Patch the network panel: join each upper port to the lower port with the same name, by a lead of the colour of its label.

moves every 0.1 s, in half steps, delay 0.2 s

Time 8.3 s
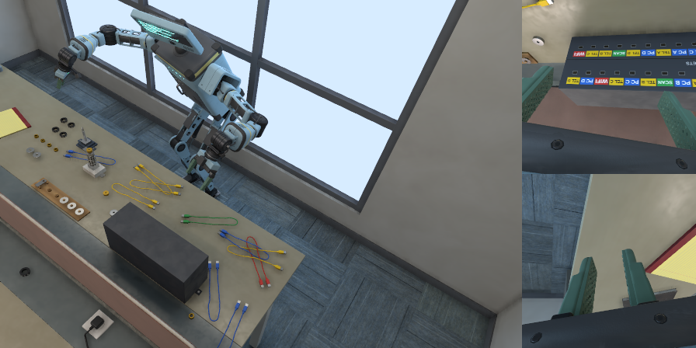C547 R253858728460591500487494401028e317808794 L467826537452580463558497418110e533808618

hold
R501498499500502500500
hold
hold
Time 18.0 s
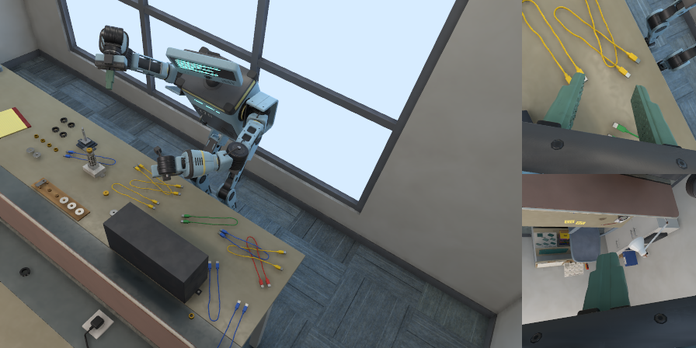C547 R386740572506559420600499506000e370764667 L430831551480580557594500534050e509801553

R601474448492474500500 L474512538515488508500
R598476451493474499500 L482510532510490507500
R595476454491474498500e552484458 L492506517507494504500
R586478459491476498500 L497502506
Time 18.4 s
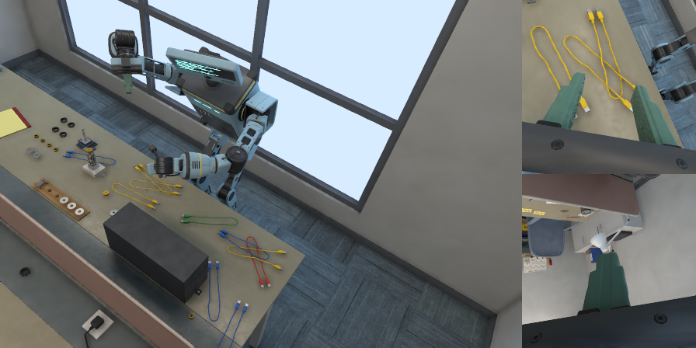C547 R409734561522555420596499526000e381761655 L423833560471573562591500542050e510806552

R569480468493480499500
R553486475496482499500
R529492486
R510498495499498499500
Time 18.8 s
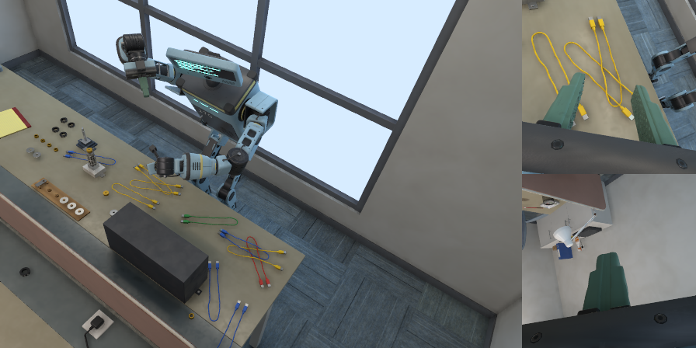C547 R425730553536551422591500542000e391758647 L423834561470572563590500543050e511807552

hold
hold
hold
hold
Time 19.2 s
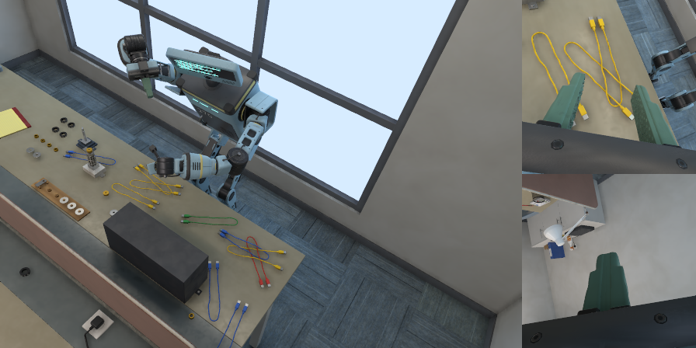C547 R426729553537550422590499543000e392759647 L423834561470572563590500543050e511807552

R490524508503494503500
R481550518509486505500
R471570523513484506500
R470582527513482506500
R468592533515480508500e446552516
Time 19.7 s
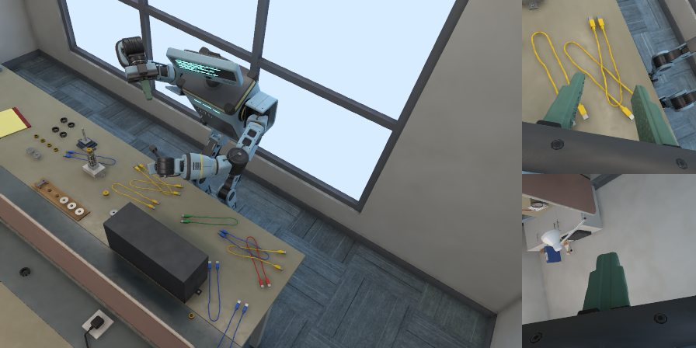C547 R423737555541554427587500549000e386764647 L423834561470572563590500543050e511807552

R464598534515480511528e447552520
R462600536515480511500e451556521
R464600534515478511500e458558519
R464600534515478511500e464552519
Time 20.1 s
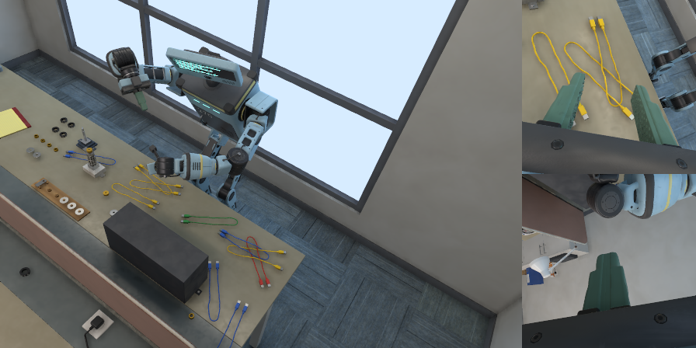C547 R415757562546564439580500561006e374776651 L423833561470572563590500543050e511807552

R464598534512480511500
R461598535512480511500
R459596536513480512500 L500498500
R461598535512480514500
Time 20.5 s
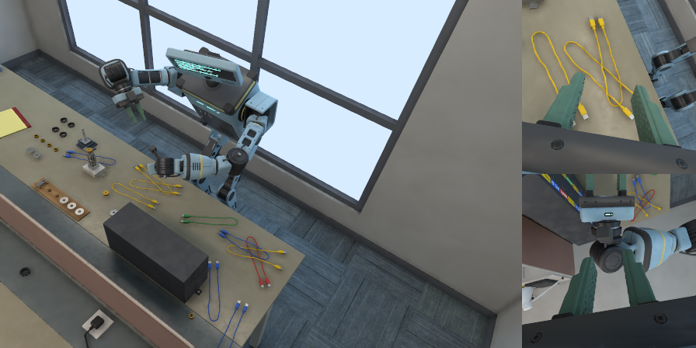C547 R407779570549573453569500572028e366789656 L423834561470572563590500543050e511807552

R462598533512480514500
R462592533511480512500e481538524
R465584530509480514500e484528523
R472568526508482512500
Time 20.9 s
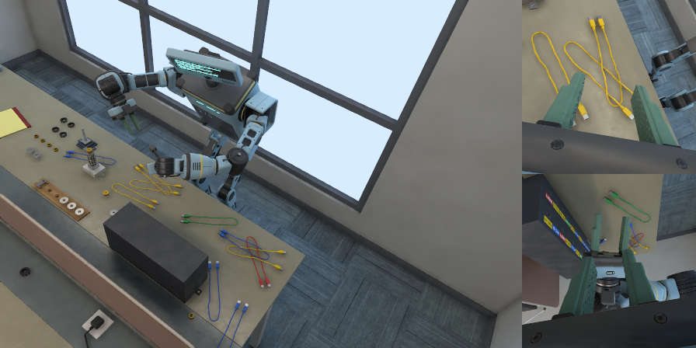C547 R398801577548581467557500582028e361799661 L423834561470572563590500543050e511807552

R480552519508486510500
R488526511
R497508503501498501500
R500500500
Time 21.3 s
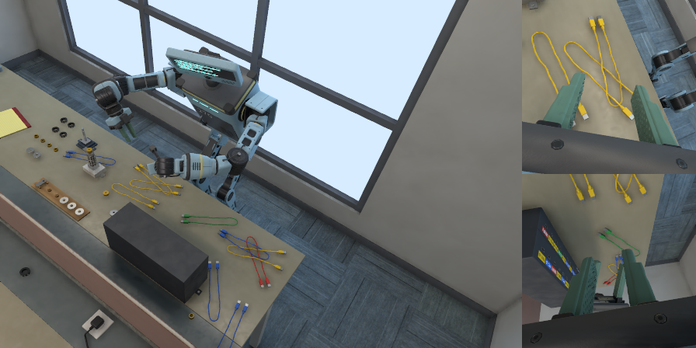C547 R393814582545586477547500588028e360803663 L423834561470572563590500543050e511807552

hold
hold
B502504500
B506510499
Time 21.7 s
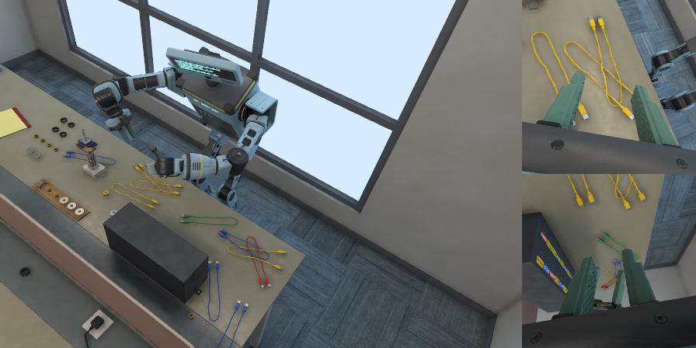C547 R392815582545586477546500589028e360803663 L423834561470572563590500543050e511807552

B510517499
B514524499
B517529499
B518532499
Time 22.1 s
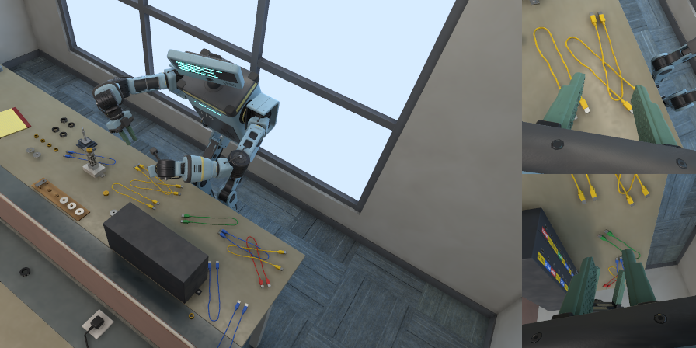C547 R395814576545586477547500588028e363803656 L426834554470572563590500543050e514807545

B518532499
B518531499
B517528498
B514524499
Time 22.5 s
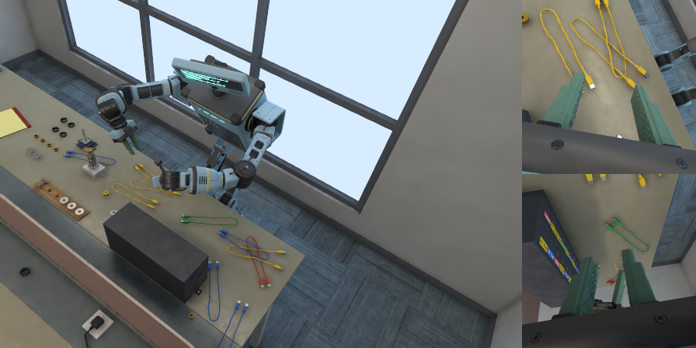C547 R402815561545586477547500588028e370803642 L433834539470572563591500542050e520807530

B510519499
B506512499
hold
hold
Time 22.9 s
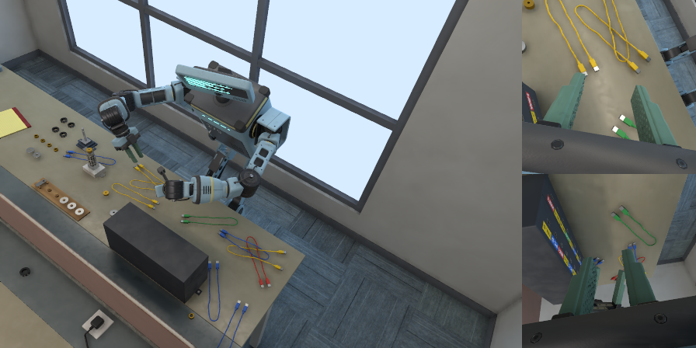C547 R406815552544587477547499588028e374803634 L437834530471571563591500542050e524807521

hold
hold
hold
hold
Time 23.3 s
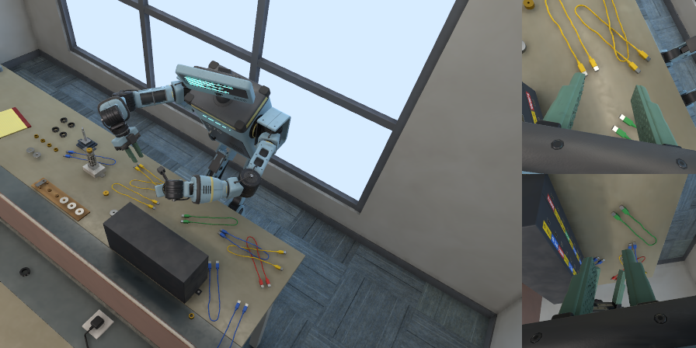C547 R406814553544586476547500588028e374803634 L436834531471572563591500542050e524807521

hold
hold
R500524500
R500550500
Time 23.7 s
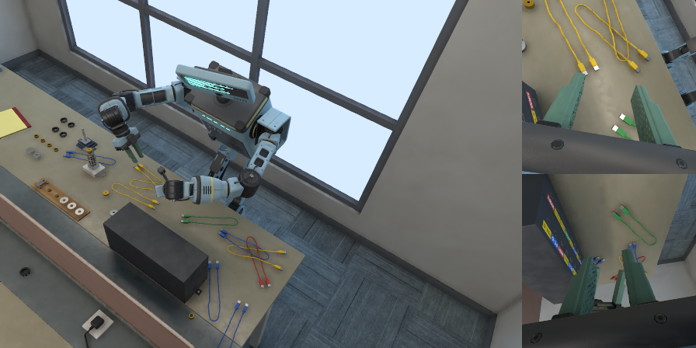C547 R406815553544586477547500588028e374803634 L436834531471572563591500542050e524807521

R500572500
R503584500
R503594500
R501598501e497544519
